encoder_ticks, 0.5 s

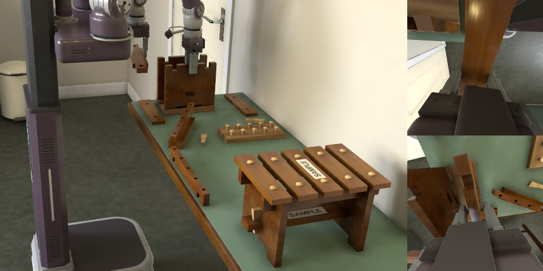R joints -33 39 30 87 0 24 32, 400 30 176, 0 0 -100, 1 -100 0, 40. L joints 10 28 31 139 0 -17 -107, 236 220 185, -1 0 -100, -99 13 1, 57. Torso joints 841. Base. Camera -273 -1890 842, 33 85 -42, 94 -34 5
1675,2488,2393,3035,2049,2323,2414,40,2158,2362,2404,3625,2050,1854,829,57,841,0,0,2048

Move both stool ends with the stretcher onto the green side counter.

1674,2539,2404,3005,2049,2289,2415,40,2160,2361,2403,3626,2045,1856,831,47,841,0,0,2048
